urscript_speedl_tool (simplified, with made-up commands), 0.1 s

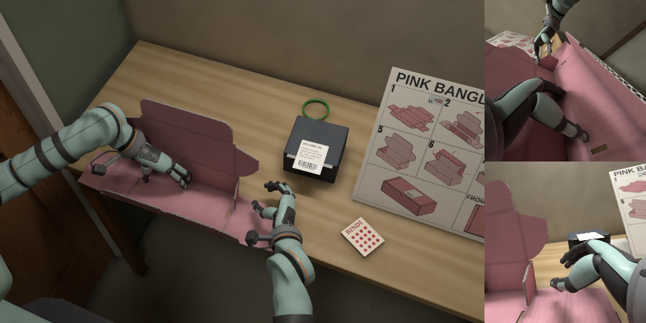R 0 919 523, -57 50 65, 64 -23 74, 32, tips 13 17 105, 18 61 105, 3 61 105. L -219 949 582, 2 100 0, -98 2 20, 79, tips 13 6 104, 17 -85 105, 4 -86 106. Base. Camera 1743, -4 83 55, 100 5 0

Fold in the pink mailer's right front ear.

right: speedl(in_tool([-0.040, -0.029, -0.044, -0.11, -0.28, -0.04]), a=5)
right: rq_move(155)
right: set_thumb([0.000, 0.000, 0.000])
right: set_index([0.000, 0.000, 0.000])
right: set_middle([0.000, 0.000, 0.000])
left: speedl(in_tool([0.012, 0.006, 0.029, -0.11, 0.03, 0.04]), a=5)
left: rq_move(1)
left: set_thumb([-0.009, 0.009, 0.000])
left: set_index([0.000, 0.000, 0.000])
left: set_middle([0.000, 0.000, 0.000])
set_base([0.000, 0.000, 0.00])
